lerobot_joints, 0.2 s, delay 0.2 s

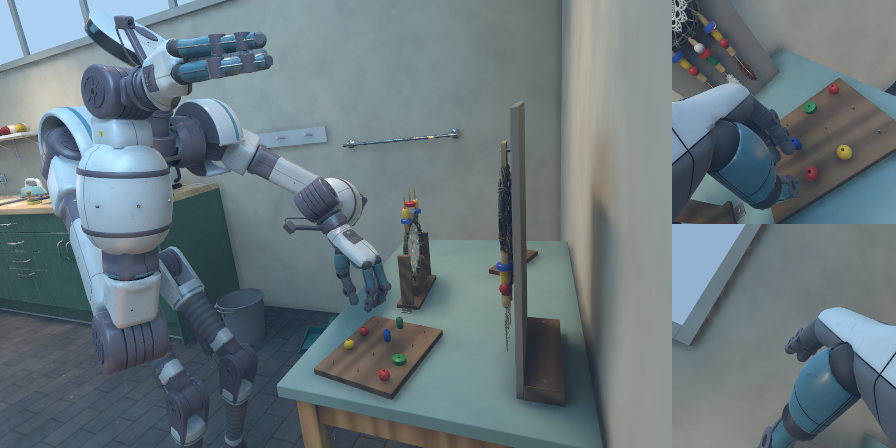R joints 68 14 4 132 19 -82 101, 740 -226 596, 73 68 3, 68 -73 -9, 119, tips 21 -14 152, 30 130 154, 6 130 155. L joints 73 35 -58 118 26 -89 58, 679 43 96, 0 0 -100, -100 9 0, 27, tips 21 -35 153, 33 -81 155, 9 -82 154. Torso joints 423. Base. Camera 1161 -660 501, -58 77 -25, 81 57 -13
{"right_j1.pos": 67.8, "right_j2.pos": 14.5, "right_j3.pos": 4.2, "right_j4.pos": 132.1, "right_j5.pos": 19.0, "right_j6.pos": -82.2, "right_j7.pos": 100.7, "right_grip.pos": 100, "right_thumb_x.pos": 21.3, "right_thumb_y.pos": -13.6, "right_thumb_z.pos": 151.9, "right_index_x.pos": 30.0, "right_index_y.pos": 129.6, "right_index_z.pos": 153.6, "right_middle_x.pos": 5.7, "right_middle_y.pos": 130.3, "right_middle_z.pos": 154.5, "left_j1.pos": 72.9, "left_j2.pos": 34.6, "left_j3.pos": -58.1, "left_j4.pos": 118.1, "left_j5.pos": 25.7, "left_j6.pos": -88.8, "left_j7.pos": 57.7, "left_grip.pos": 22, "left_thumb_x.pos": 21.3, "left_thumb_y.pos": -34.5, "left_thumb_z.pos": 153.4, "left_index_x.pos": 33.5, "left_index_y.pos": -81.3, "left_index_z.pos": 154.7, "left_middle_x.pos": 9.0, "left_middle_y.pos": -81.5, "left_middle_z.pos": 154.2, "t1.pos": 423.4, "forward.pos": 0.0, "left.pos": 0.0, "turn_left.pos": 0.0}

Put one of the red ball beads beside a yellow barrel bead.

{"right_j1.pos": 67.8, "right_j2.pos": 14.5, "right_j3.pos": 4.2, "right_j4.pos": 132.0, "right_j5.pos": 19.1, "right_j6.pos": -82.2, "right_j7.pos": 100.7, "right_grip.pos": 100, "right_thumb_x.pos": 21.2, "right_thumb_y.pos": -13.5, "right_thumb_z.pos": 151.9, "right_index_x.pos": 30.0, "right_index_y.pos": 129.5, "right_index_z.pos": 153.6, "right_middle_x.pos": 5.7, "right_middle_y.pos": 130.2, "right_middle_z.pos": 154.5, "left_j1.pos": 72.0, "left_j2.pos": 34.1, "left_j3.pos": -58.5, "left_j4.pos": 117.3, "left_j5.pos": 24.7, "left_j6.pos": -87.7, "left_j7.pos": 57.9, "left_grip.pos": 22, "left_thumb_x.pos": 21.4, "left_thumb_y.pos": -34.3, "left_thumb_z.pos": 153.4, "left_index_x.pos": 33.4, "left_index_y.pos": -81.4, "left_index_z.pos": 154.7, "left_middle_x.pos": 9.0, "left_middle_y.pos": -81.6, "left_middle_z.pos": 154.2, "t1.pos": 423.5, "forward.pos": -0.1, "left.pos": 0.0, "turn_left.pos": 0.0}
